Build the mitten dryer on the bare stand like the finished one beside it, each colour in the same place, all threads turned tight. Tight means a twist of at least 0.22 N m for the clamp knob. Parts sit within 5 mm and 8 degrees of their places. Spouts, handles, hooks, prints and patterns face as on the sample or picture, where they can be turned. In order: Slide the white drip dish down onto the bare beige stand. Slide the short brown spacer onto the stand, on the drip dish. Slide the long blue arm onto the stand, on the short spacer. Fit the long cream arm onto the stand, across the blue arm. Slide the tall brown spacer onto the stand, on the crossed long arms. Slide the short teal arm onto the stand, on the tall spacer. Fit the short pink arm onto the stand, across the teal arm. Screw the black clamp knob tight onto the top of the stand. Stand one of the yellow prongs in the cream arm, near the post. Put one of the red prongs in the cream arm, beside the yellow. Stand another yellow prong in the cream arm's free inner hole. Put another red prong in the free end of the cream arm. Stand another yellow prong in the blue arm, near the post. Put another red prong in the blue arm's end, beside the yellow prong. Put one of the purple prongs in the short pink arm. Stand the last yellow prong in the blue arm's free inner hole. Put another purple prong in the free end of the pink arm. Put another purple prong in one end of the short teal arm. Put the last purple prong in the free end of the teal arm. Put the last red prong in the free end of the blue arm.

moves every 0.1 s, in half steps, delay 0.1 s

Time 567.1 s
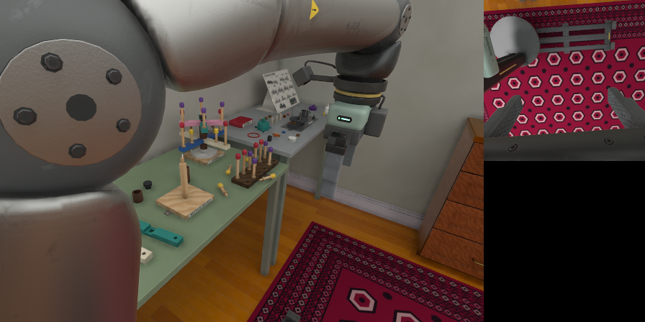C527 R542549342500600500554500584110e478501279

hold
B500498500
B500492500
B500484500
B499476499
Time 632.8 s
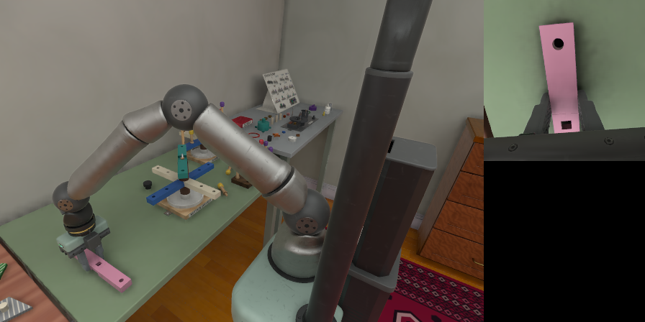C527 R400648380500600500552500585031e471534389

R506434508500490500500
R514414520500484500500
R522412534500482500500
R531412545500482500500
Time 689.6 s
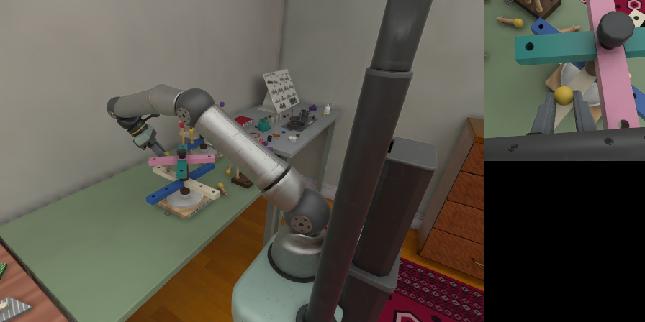C527 R433607469556582510519499402021e472541412

R500524500
R500526500
R500520500
hold
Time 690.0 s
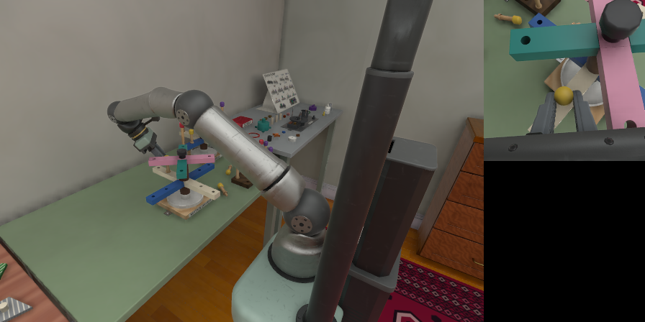C527 R433610469556582510519499402021e472542412

hold
R500504500
R500500500
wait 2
R499500498500500500519
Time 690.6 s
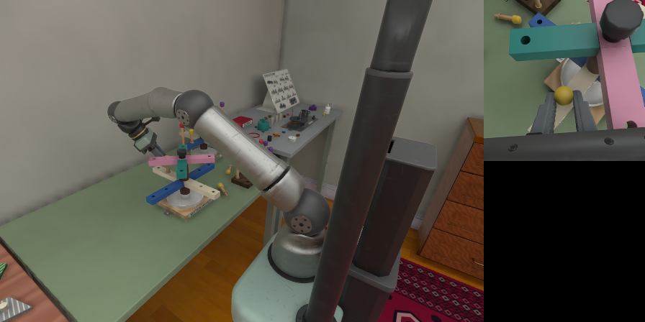C527 R433610469556582510519499402021e472542412

hold
hold
hold
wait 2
R491478502
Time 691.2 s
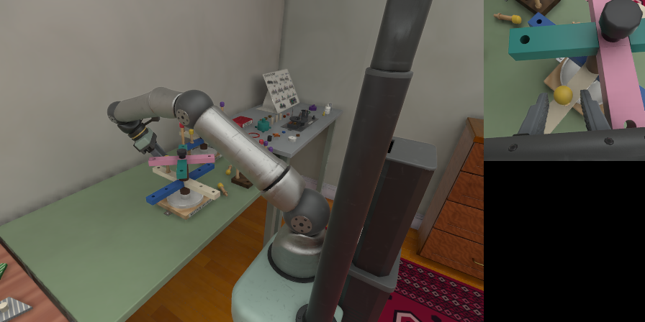C527 R433610469556582510519499402040e472542412

R488456504
R508444517498498504500
R536440532496494508500
R564448541494488515500
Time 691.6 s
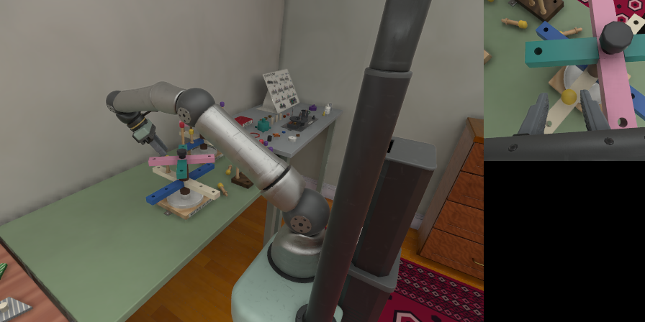C527 R435598472553584510521498402040e476538413

R578464542491482520500
R590480541489480522500
R593496538489480522500
R592508534489480522500
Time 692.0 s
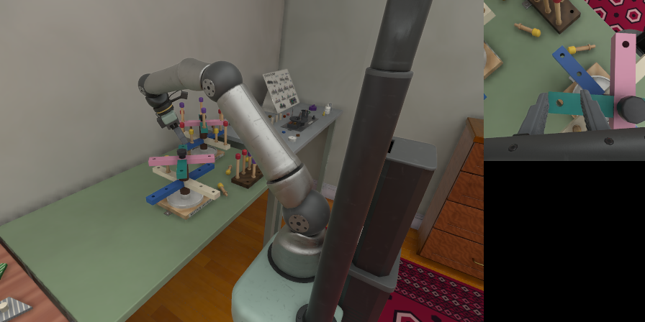C527 R452593481540591510534496406040e489525413

R592514531489480522500
R592520528489480522500
R592526528490480523500
R592530528490480523500
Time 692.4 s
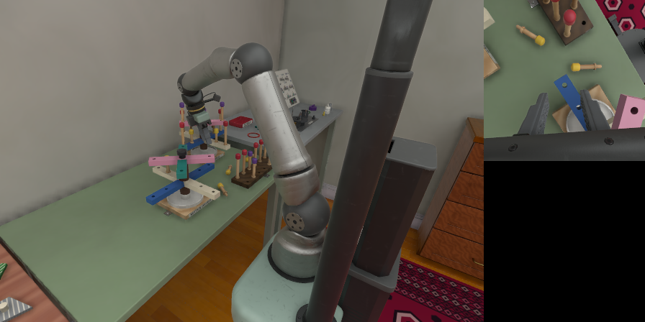C527 R475598488520598507551496414040e511512413

R591530527489480522500
R588532526489480522500
R584534527491482520500
R567534526494488512500
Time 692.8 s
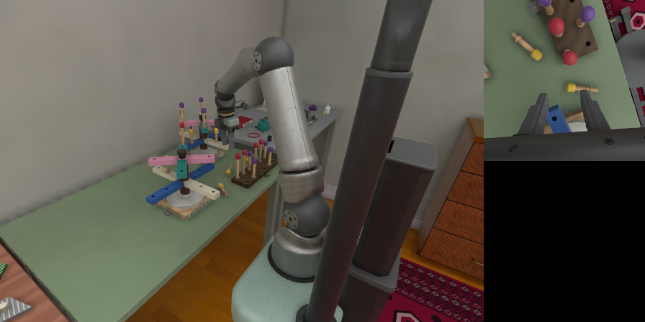C527 R495605494502600501563499423040e522510416

R546530519497494505500
R522518508
R508506501
hold
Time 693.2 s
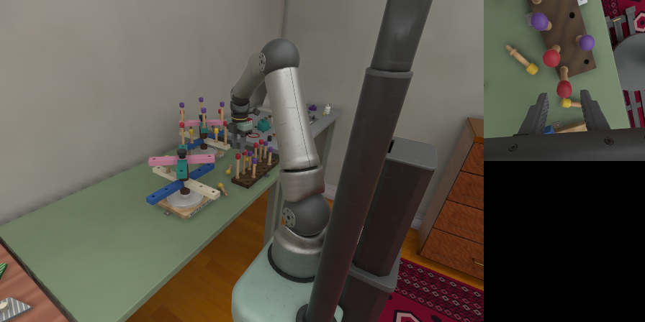C527 R501610497500600499565500424040e524511419

hold
R498522501
R498544501
R499548498
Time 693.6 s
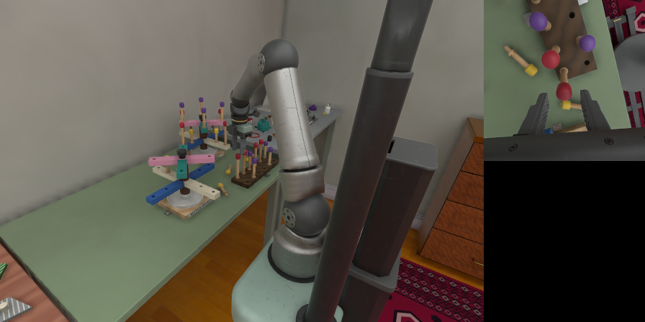C527 R501615497500600499565500424040e523512421

R500540497
R500524500
hold
R500500500
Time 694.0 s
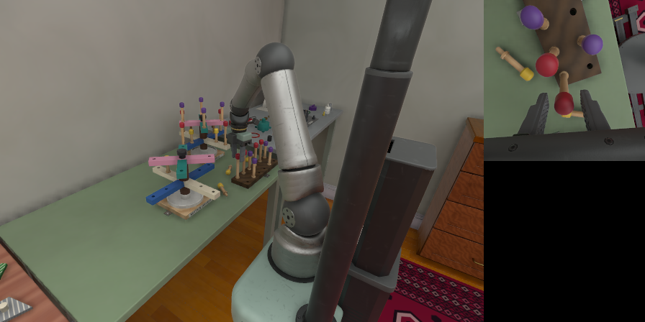C527 R501620497500600499565500424040e522514423

hold
R500500500500498500460
hold
hold
hold
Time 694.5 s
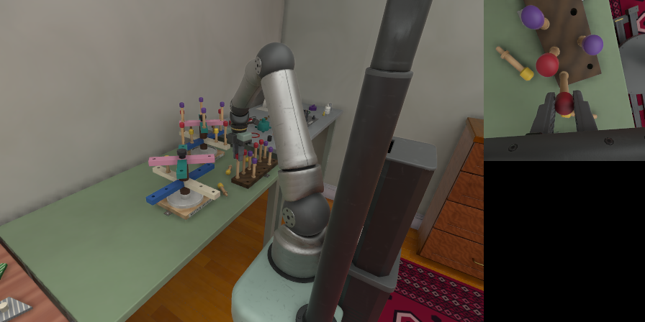C527 R501620497500600499566500425021e522514423

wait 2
R500480500
R497460500e514488486
R488454502
R475454504
